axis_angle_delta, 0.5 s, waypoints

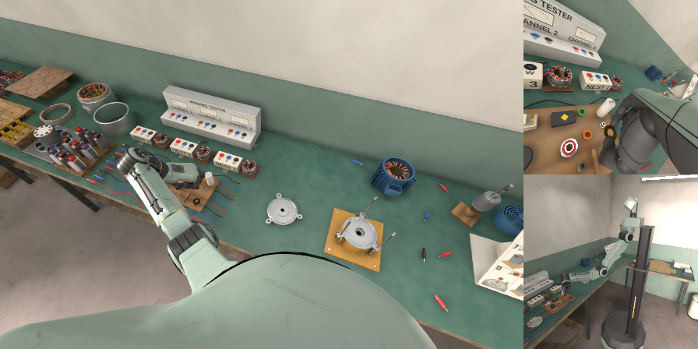R 482 455 70, 1 2 -100, 65 -76 0, 11, tips 22 34 129, 23 76 131, 8 52 80, -13 49 71. Base. Head 19 54. Camera 98 24 848, 55 19 -81, 33 -94 0

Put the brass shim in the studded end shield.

position: 9.2 -5.4 9.9; rotation: -0.15 0.00 0.99 2.2; gripper: 0.8; thumb: 0.0 0.1 -0.1; index: 0.0 -0.3 -0.1; middle: 0.0 0.1 -0.1; ring: 0.0 0.2 -0.2
base: 0.0 0.0 0.0
head: -0.2 0.0
